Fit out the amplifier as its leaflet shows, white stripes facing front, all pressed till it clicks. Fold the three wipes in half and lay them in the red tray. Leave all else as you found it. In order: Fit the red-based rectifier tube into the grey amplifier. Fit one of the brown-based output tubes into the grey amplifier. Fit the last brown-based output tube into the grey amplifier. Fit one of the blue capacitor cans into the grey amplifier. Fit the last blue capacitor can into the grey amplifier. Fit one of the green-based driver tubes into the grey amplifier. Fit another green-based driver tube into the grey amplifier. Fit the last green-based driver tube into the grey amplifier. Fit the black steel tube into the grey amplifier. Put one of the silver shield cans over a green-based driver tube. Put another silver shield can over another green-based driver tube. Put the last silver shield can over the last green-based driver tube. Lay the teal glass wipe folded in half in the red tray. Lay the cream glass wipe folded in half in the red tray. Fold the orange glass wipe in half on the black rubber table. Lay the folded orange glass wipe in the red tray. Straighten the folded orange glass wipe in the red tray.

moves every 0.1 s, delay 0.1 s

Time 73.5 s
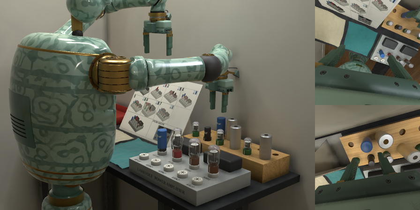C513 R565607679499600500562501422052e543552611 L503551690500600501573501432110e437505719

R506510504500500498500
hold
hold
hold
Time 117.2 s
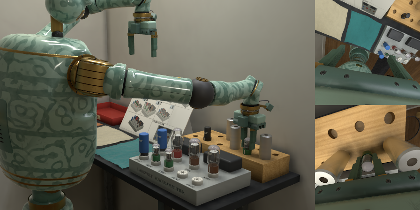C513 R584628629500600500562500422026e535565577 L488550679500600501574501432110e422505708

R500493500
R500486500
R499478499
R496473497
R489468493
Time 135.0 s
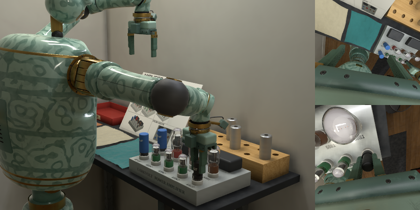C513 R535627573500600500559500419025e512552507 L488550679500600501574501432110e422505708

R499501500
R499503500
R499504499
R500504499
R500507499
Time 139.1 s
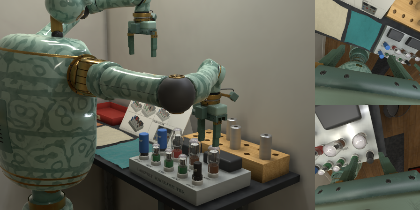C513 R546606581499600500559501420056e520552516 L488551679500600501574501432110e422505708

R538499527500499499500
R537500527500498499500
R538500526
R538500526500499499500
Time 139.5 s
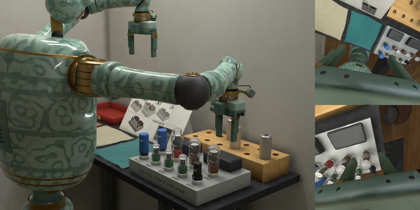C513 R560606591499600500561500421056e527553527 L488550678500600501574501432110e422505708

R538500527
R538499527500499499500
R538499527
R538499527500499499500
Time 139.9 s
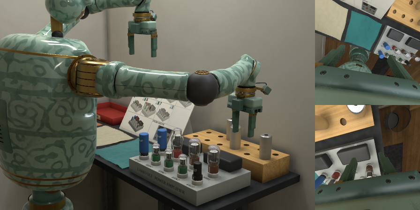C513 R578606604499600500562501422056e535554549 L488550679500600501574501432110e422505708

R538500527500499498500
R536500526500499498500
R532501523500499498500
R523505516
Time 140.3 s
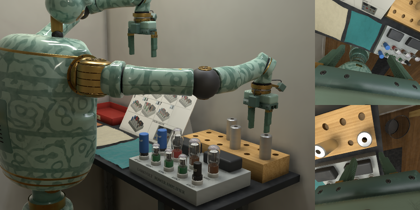C513 R592606615499600500563501422056e537554573 L488550679500600501574501432110e422505708

R514509510
R508508504
hold
hold
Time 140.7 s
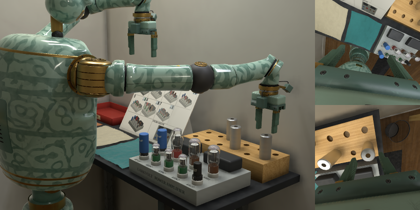C513 R598609619499600500563501423056e535554583 L488550679500600501574501432110e422505708

hold
R500508498
R500517498
R500526499
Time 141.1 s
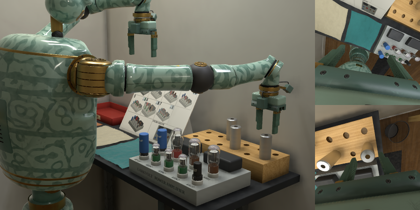C513 R598611618500600500563500423056e535556583 L488550679500600501574501432110e422505708

R500527500
R499522500
R499514500
R500506500
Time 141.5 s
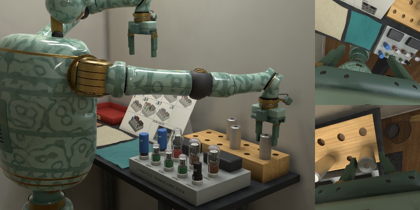C513 R598621618500600500563500423056e534560584 L488551679500600501574501432110e422505708

hold
hold
hold
R499499499500500500492
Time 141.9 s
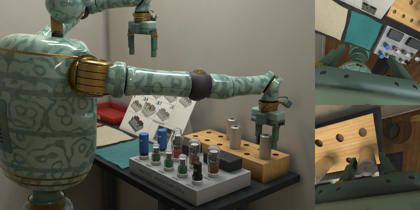C513 R598623618500600500563500423056e534560585 L488550679500600501574501432110e422505708

hold
R499500499500500500492
R500500500
R500500500500500500492
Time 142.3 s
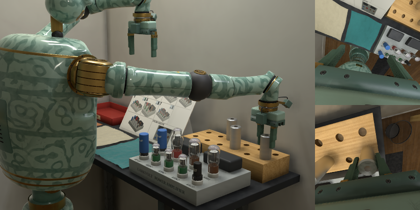C513 R598623618500600500563500423040e534560584 L488550679500600501574501432110e422505708

hold
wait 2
R499499500500500500492
hold
hold
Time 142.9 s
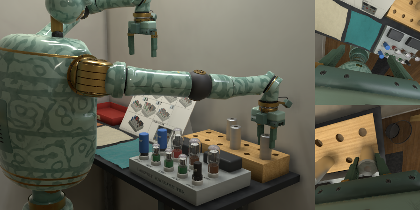C513 R598623618500600500563500423039e534560585 L488550679500600501574501432110e422505708

hold
R499493499
R498487499
R493481498
R486477497e507491467
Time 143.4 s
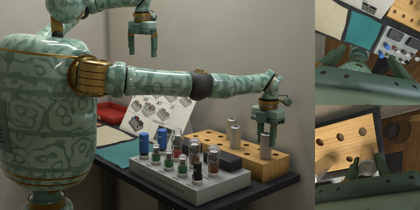C513 R597619618500600500563500423039e535559580 L488550679500600501574501432110e422505708

R477473494e506487456
R469471492
R465470491
R464469491
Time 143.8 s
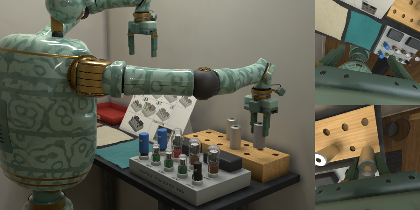C513 R589610616501600500563499423039e537555566 L488551679500600501574501432110e422505708

R464468491
R464469491
R462475491
R460482492
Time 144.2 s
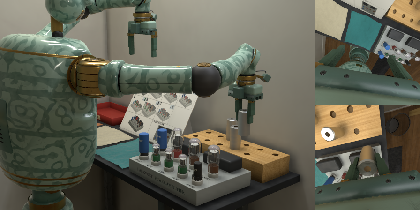C513 R573596612501600500563499423039e535548549 L488550679500600501574501432110e422505708

R457490493
R454496494
R453500494
R452500494
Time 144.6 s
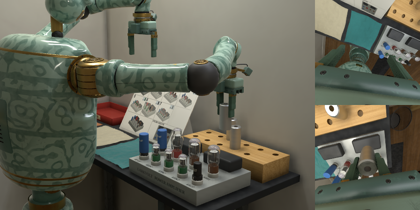C513 R558592609501600500563499423039e533547542 L488551679500600501574501432110e422505708

R452500494
R452500494
R452500494
R453500494
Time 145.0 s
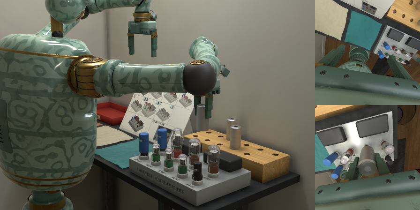C513 R538592606501600500563499423039e531546535 L488550679500600501574501432110e422505708

R455501494
R458505494
R469512494
R480518494
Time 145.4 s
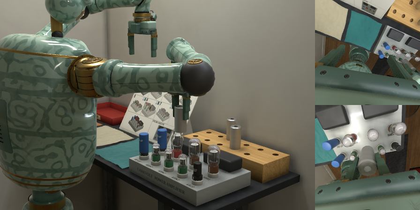C513 R520593603501600500563500423039e530545532 L488550679500600501574501432110e422505708

R489518495
R493515496500500501500
R496508497
hold
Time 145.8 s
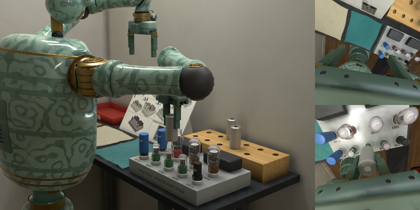C513 R514601601500600500563500423039e529548530 L488550678500600501574501432110e422505708

R500500500
hold
hold
R498502499
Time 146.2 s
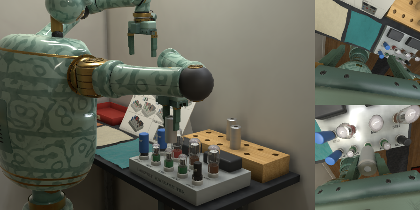C513 R514601601500600500563500423039e529548530 L488550679500600501574501432110e422505708

R496506498
R495511496
R496514496
R497515498
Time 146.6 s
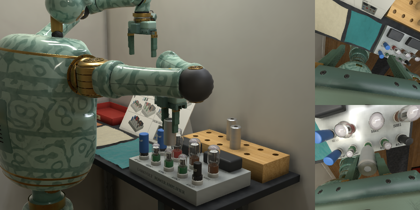C513 R513604600500600500563500423039e529550529 L488550679500600501574501432110e422505708

R499516499
R499517500
R500517500
R500516500
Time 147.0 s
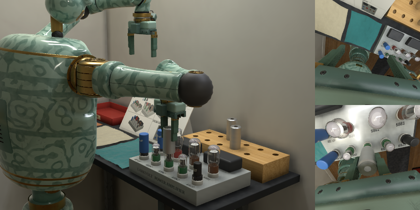C513 R512611599500600500563500423039e529552529 L488550679500600501574501432110e422505708

R500516500
R499516500
R500514500
R500511500
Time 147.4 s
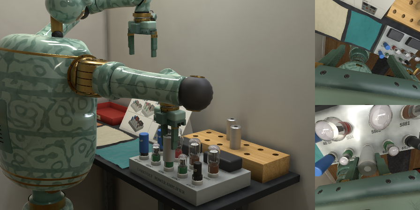C513 R512618600500600500563500423039e529555530 L488550679500600501574501432110e422505708

R499507499
R499503499
hold
R500500500
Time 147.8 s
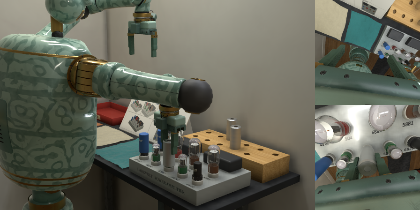C513 R512621599500600500563500423039e529557530 L488550679500600501574501432110e422505708

hold
hold
R499502500
R499504500
R499505500
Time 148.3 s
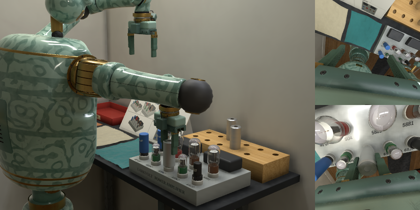C513 R512622600500600500563500423039e529557530 L488550679500600501574501432110e422505708

R500505500
R500504500
R500504500
R499502500
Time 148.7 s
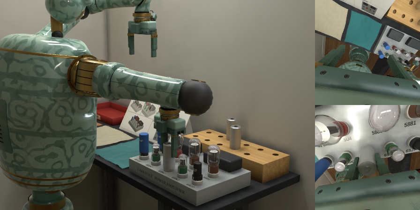C513 R513624600500600500563500423039e529558530 L488550679500600501574501432110e422505708

hold
hold
hold
R500501500
R500503500
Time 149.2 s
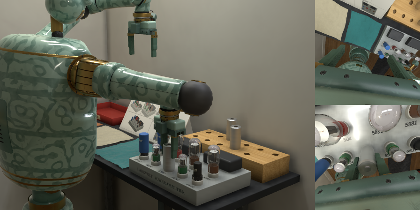C513 R512624600500600500563500423039e529558530 L488550679500600501574501432110e422505708

R499505500
R500504500
R500504499
R500506499
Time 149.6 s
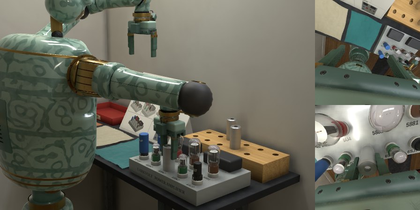C513 R512625600500600500563500423039e529559531 L488550678500600501574501432110e422505708

R500508499
R500510500
R500512500
R500513499
R500513499
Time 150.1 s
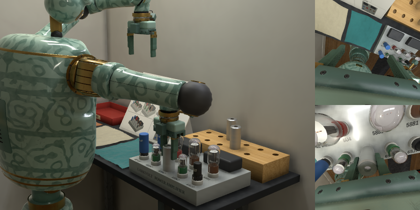C513 R512626600501600500563500423039e529559531 L488550678500600501574500432110e422505708

hold
hold
hold
R500507499
R500504499
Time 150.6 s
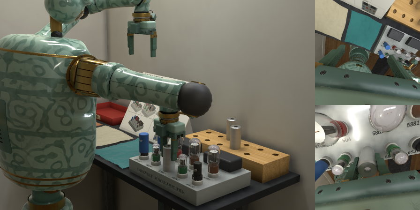C513 R512626600500600500563500423039e529559531 L488550678500600501574500432110e422505708

R500502500
R500499500
R500498500
R500497500
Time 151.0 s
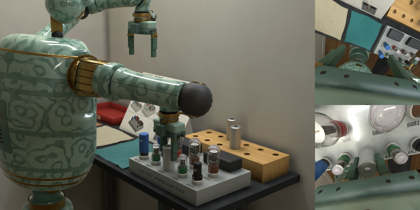C513 R512626600500600500563500423039e529559530 L488550679500600501574501432110e422505708

hold
hold
R500497500500500500513
hold
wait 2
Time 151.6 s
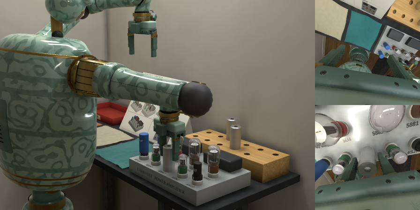C513 R512626600501600501564500423052e529559530 L488550678500600501574501432110e422505708

hold
hold
R499492499
R499482499
R499471500
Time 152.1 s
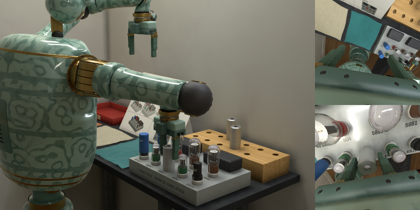C513 R512622599500600501564500423052e528557530 L488550679500600501574501432110e422505708

R500465500
R502461502
R506464505
R516474512
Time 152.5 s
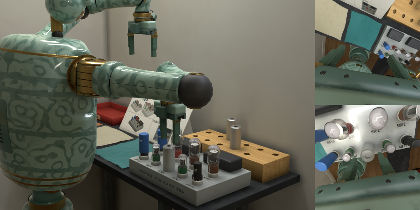C513 R513609600501600501563500423052e528553529 L488550678500600501574501432110e422505708

R527486518
R534495523
R537499525
R538500526500500500500
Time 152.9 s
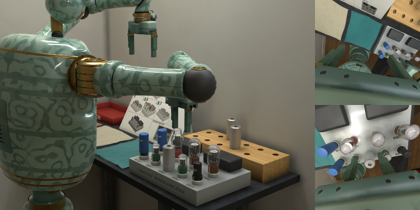C513 R525604608500600500563500423052e531550535 L488550679500600501574501432110e422505708

R538500526
R537500526
R538500526
R538500526
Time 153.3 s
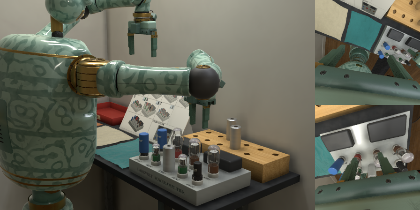C513 R540604619499600500563500423052e535551546 L488550679500600501574501432110e422505708

R538500526
R537501526
R537502526
R538503527
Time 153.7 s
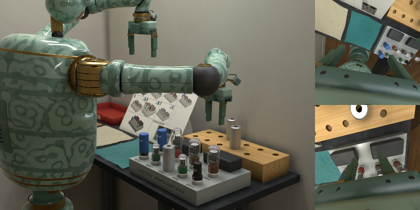C513 R556604630499600500563501423052e537552559 L488550679500600501574501432110e422505708

R538503527
R536504525
R531505522
R523508516
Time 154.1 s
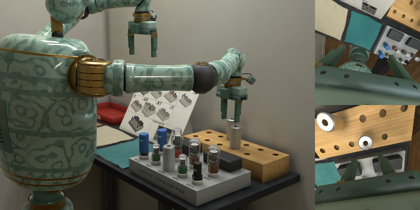C513 R572606642499600500563501423052e536553581 L488550679500600501574501432110e422505708

R514510510
R507508504
hold
R500501500
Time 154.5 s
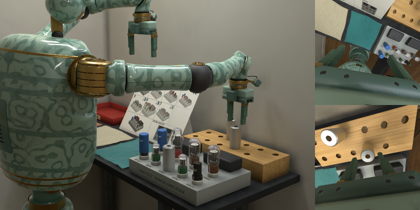C513 R576609645499600500563500423052e534555587 L488550679500600501574501432110e422505708

hold
R499501500
R499508500
R499517499
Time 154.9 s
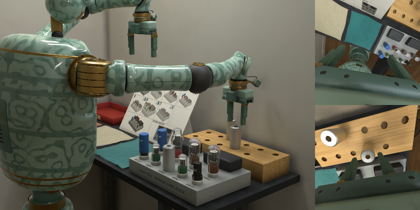C513 R576610645500600500563500423052e534556586 L488550679500600501574501432110e422505708

R499524499
R500527500
R500523500
R499515500
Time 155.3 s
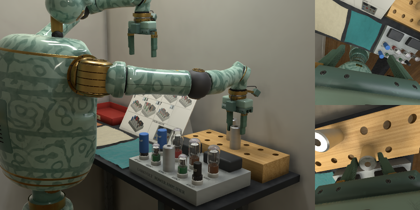C513 R576621645500600500563500423052e533561587 L488551679500600501574501432110e422505708

R499506500
hold
hold
R500499499500500500492
